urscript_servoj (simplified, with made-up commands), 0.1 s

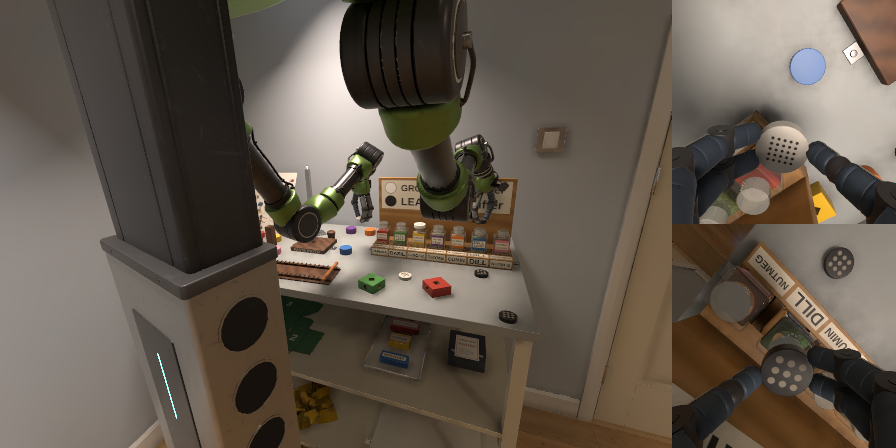R joints -9 45 62 -22 -73 -147, 770 -150 152, 0 0 -100, -91 41 0, 33, tips 0 -24 145, 12 26 147, -12 26 147. L joints -7 25 96 -38 -101 -125, 620 226 144, 0 1 -100, 46 89 1, 33, tips 0 25 145, 12 -25 146, -12 -25 146. Torso joints 629. Base. Camera -277 -403 478, 73 61 -31, 63 -78 -6
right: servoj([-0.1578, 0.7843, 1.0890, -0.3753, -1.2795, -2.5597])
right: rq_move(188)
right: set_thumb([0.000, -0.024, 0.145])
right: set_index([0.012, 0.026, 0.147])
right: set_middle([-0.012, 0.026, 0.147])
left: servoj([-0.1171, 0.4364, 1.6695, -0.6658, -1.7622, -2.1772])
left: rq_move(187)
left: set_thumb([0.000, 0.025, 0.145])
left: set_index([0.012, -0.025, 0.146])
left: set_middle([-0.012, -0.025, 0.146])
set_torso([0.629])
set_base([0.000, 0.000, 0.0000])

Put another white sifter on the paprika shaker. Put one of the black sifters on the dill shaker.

right: servoj([-0.1577, 0.7838, 1.0904, -0.3748, -1.2806, -2.5600])
right: rq_move(218)
right: set_thumb([0.000, -0.019, 0.144])
right: set_index([0.012, 0.021, 0.146])
right: set_middle([-0.012, 0.022, 0.146])
left: servoj([-0.1706, 0.5381, 1.5238, -0.6446, -1.7145, -2.1623])
left: rq_move(218)
left: set_thumb([0.000, 0.021, 0.144])
left: set_index([0.012, -0.021, 0.146])
left: set_middle([-0.012, -0.020, 0.145])
set_base([0.000, 0.000, -0.0001])
